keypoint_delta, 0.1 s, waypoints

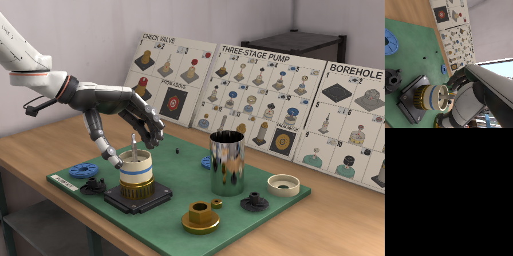R -154 453 1038, 51 80 -33, 61 -7 79, 90, tips 21 10 177, 30 122 178, 5 122 178, -18 123 173, -39 126 155. Base. Camera 594, -1 36 93, 100 4 0

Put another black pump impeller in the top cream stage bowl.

R499480500498500496503499504t500500500i500501500m500500500r500500500l500500500 B500500500
